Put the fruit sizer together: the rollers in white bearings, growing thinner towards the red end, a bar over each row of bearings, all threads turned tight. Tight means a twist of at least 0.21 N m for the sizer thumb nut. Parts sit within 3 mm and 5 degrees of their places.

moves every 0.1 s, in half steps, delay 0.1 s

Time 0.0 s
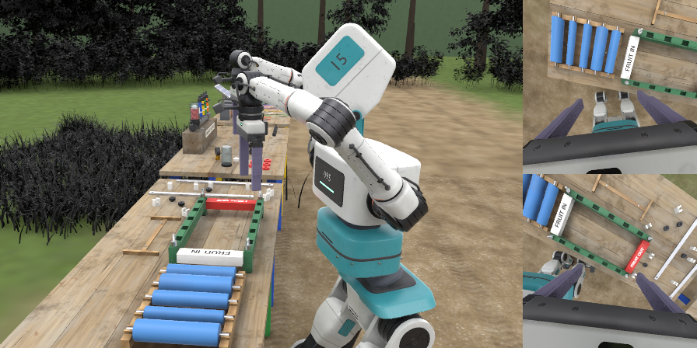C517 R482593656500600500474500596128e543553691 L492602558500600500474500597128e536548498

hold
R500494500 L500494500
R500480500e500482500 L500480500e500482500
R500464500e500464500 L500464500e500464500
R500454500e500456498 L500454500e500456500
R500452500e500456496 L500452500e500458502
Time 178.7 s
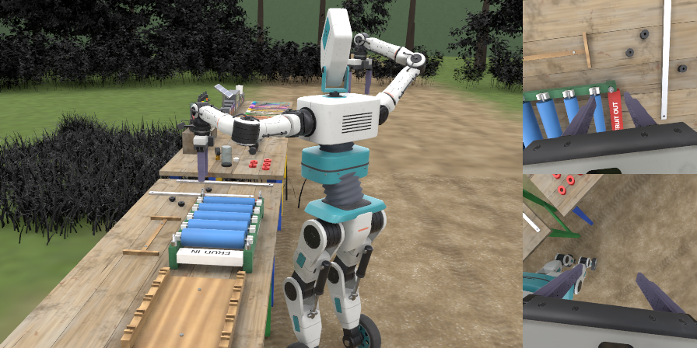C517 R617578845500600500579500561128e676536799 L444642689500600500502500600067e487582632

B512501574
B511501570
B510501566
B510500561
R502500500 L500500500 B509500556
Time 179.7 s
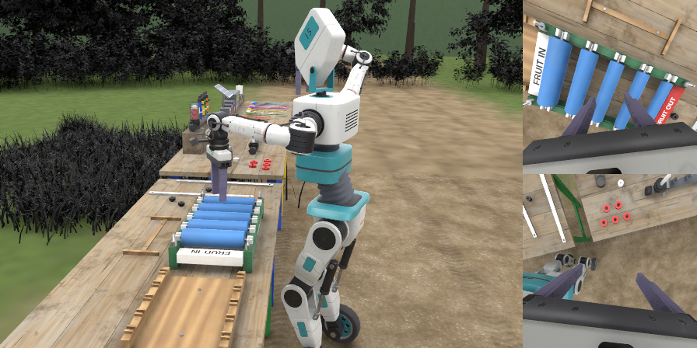C517 R554578853500600500546500589128e623537839 L464642639500600500459500591067e530582604

L500498502 B503500516
R502500500 L498500502500502500500 B501500509
L498500500
hold
hold
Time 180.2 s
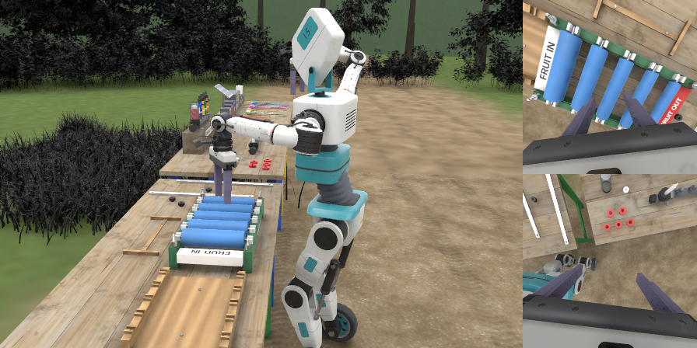C517 R546578853500600500541500591128e616537842 L467642634500600500455500589067e536582602

R500500500
hold
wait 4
L501502524500504500473
L500502550500508500500
L498504576500510500500
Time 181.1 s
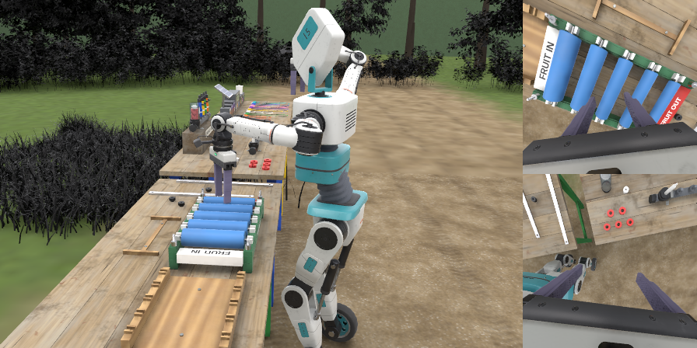C517 R547578853500600500541500591128e616537842 L467642636500600500456500590067e535582602

L499506594500512500500
L501506602500514500500
L501506604502516500500
L499506606502516500500
L499506606500514500500
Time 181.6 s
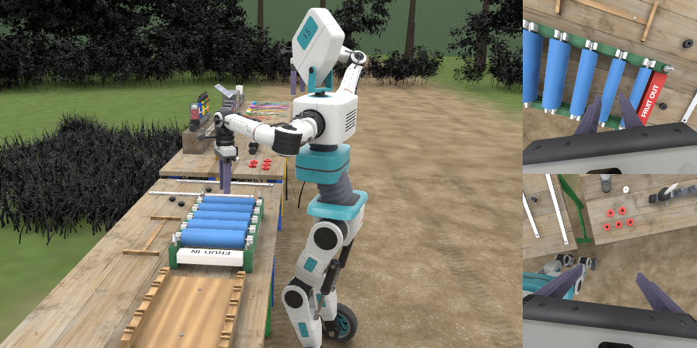C517 R547578853500600500541500591128e616537842 L467644661500600500467500594040e517584605

L499506606500514500500
L501506606502514498500
L499504604502514500500e408516565
L499504604502516500500
L499506606502516500500
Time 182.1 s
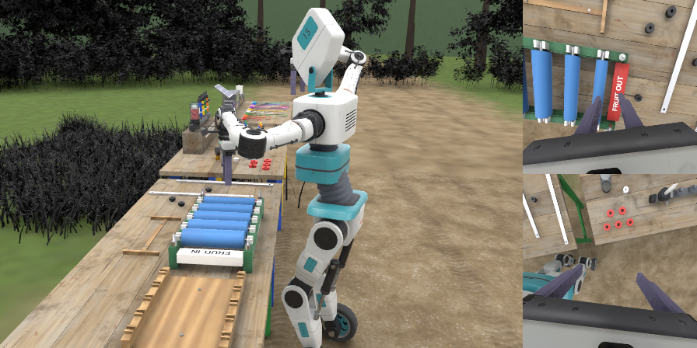C517 R547578853500600500541500591128e616537842 L467645690500600499480501598040e490590620

L499508606502514500500
L499506604502514500500
L501506604502516500500
L499510606502516502500e453502602
L499516604502514502500e463502601
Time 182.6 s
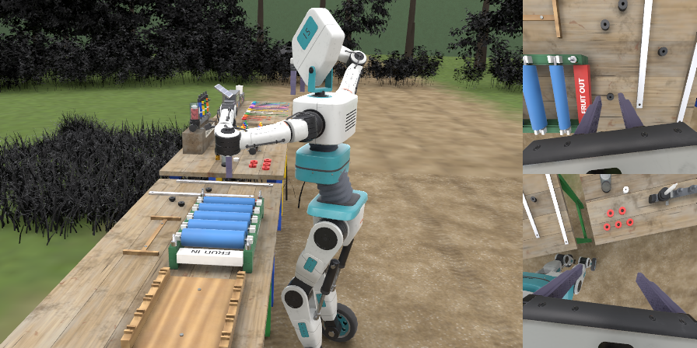C517 R547578853500600500541500591128e616537842 L467647719501600500495500600040e470594646

L501528596502512500500
L501542584502512500500
L500550560502510500500
L499550536
L499540516502502502500
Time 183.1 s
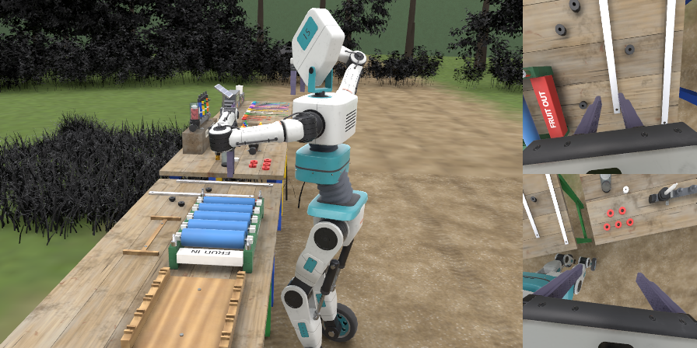C517 R547578853500600500541500591128e616537842 L468655743501600500506500600040e464598669

L500528506
L500514502
L500504500500500500500
hold
hold
hold
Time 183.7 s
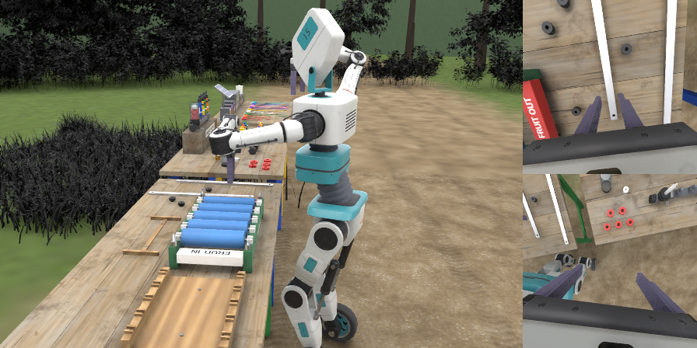C517 R547578853500600500541500591128e616537842 L467663746500600500508500600040e464601671

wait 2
L482506501
L464512503
L444518504
L430522506
L428524506
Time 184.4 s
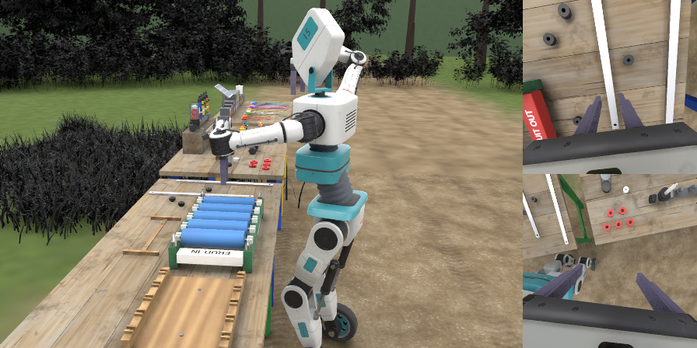C517 R547578853500600500541500591128e616537842 L458666747500600500508500600040e464602672

L436524506
L450526506
L462526503
L478522501
L492518500e500500502
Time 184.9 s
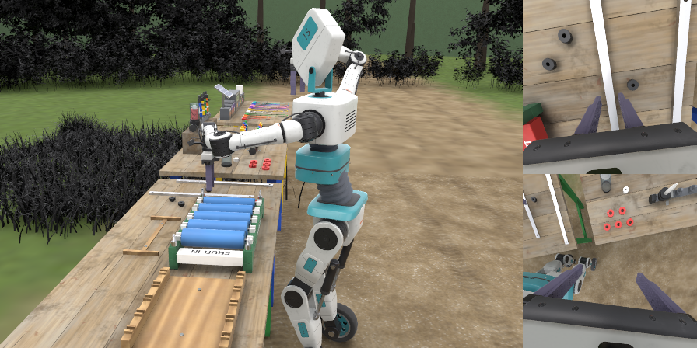C517 R547578853500600500541500591128e616537842 L443673748500600500508500600040e464604676

L498510502
hold
L500500500
hold
L500502500
L500518500
L500534502
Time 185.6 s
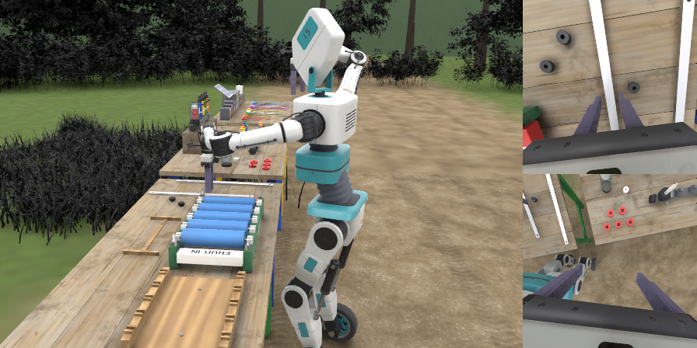C517 R547578853500600500541500591128e616537842 L443674748500600500508500600040e464604676

L500532502
L500522500
L500512500
hold
hold
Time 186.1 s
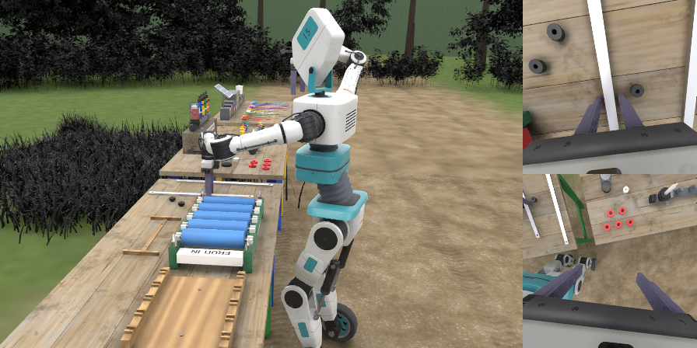C517 R547578853500600500541500591128e616537842 L443681748500600500508500600040e465607677

L500500500500500500460
hold
hold
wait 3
L500496500
L500476500
